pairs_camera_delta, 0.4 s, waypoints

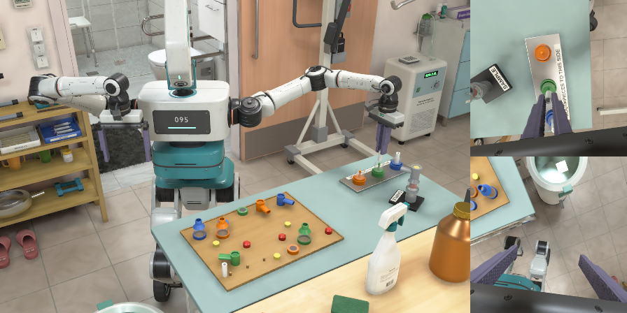R -359 3 1629, 2 87 50, -100 0 4, 128. L 553 -25 1847, 2 87 50, -51 -42 75, 13. Base. Camera 1030, -2 -87 -50

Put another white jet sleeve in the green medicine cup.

R: position x=+0 y=+0 z=+0 | L: position x=+0 y=+10 z=+6 grip=-4 | base forward=+0 left=+0 turn_left=+0.0
